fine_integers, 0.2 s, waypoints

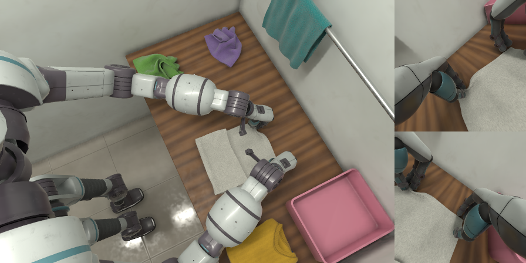R 734 -184 35, 2 0 -100, 100 4 2, 39, tips 22 28 153, 30 87 155, 6 87 155. L 757 10 23, 0 1 -100, -98 22 0, 0, tips 22 -45 154, 31 -66 156, 4 -63 154. Base. Camera 346 -262 1148, 14 30 -94, 90 -43 0
73357,-18426,3454,21727,22548,223,3912,2163,2774,15331,3030,8739,15507,585,8712,15467,75707,1037,2263,-19637,24508,90,0,2192,-4528,15427,3091,-6550,15583,418,-6260,15443,0,0,0

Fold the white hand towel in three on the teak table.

73875,-18483,3475,21705,22527,267,3855,2159,2829,15340,3026,8754,15505,588,8728,15462,75727,1048,1868,-19682,24562,343,0,2511,-8085,13921,2804,-3931,14399,631,-5217,14870,1,9,-1
